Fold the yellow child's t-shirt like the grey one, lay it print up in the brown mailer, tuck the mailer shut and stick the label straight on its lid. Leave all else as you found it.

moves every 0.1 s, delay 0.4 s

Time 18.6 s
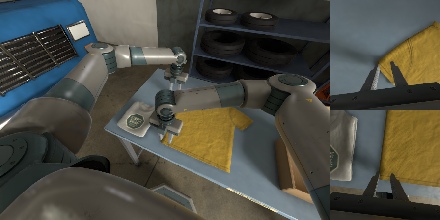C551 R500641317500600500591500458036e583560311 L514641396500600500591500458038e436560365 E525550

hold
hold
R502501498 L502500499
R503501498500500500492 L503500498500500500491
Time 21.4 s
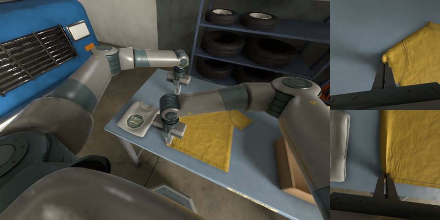C551 R503643315500600500591500458005e586560310 L517643395500600500591500457004e439562365 E525550

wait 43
R501498499 L501493498
R501495498 L502485498
R502493498500500501500 L504478497
R502491498 L505475496501500501500
R503491497501500502500 L508475495
R503491497501500502500 L511476494501500502500
R504492497502500503500 L514476493501500503500
R505491497502500503500 L516476491501500504500e522483501
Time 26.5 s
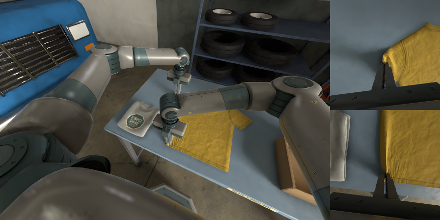C551 R503641315500600500591500458005e587559310 L518638394500600500591500458004e439559365 E525550

R506491497502500504500 L517476491502500504500e525483501
R506491496502500504500 L518476491503500505500
R506492496502500505500 L518478490503500505500
R506492496502500505500 L520478489503500506500
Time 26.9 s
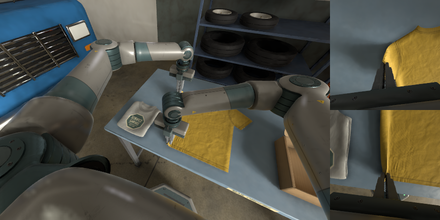C551 R504639314497600501591503458005e590558309 L522631393497600501591503458004e444555365 E525550

R506492496503500506500 L520478489503500506500
R506492496503500507500 L522477488503500507500
R507492495503500507500 L524479487503500507500
R508492495503500508500 L526480487504500508500
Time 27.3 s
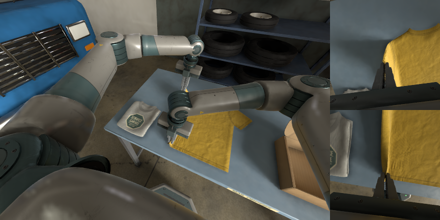C551 R506636314493600503590508458005e594558308 L527624390493600503590508458004e450550365 E525550

R509493495504500508500 L527484486504500508500
R509495495504500508500 L529488485504500508500
R509497495504500508500 L530494484504500508500
R508499495504500508500 L529499485504500507500
